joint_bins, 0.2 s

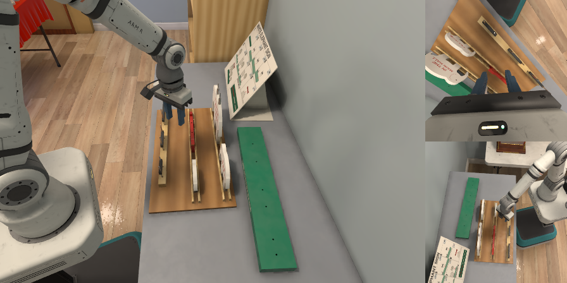R joints -19 16 121 -1 43 -11, 464 137 196, 0 -1 -100, -50 87 -1, 40. Torso joints 521. Base. Camera 303 -446 732, 31 60 -73, 90 -43 3

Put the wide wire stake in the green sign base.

118 137 122 130 126 110 93 128 128 128 128
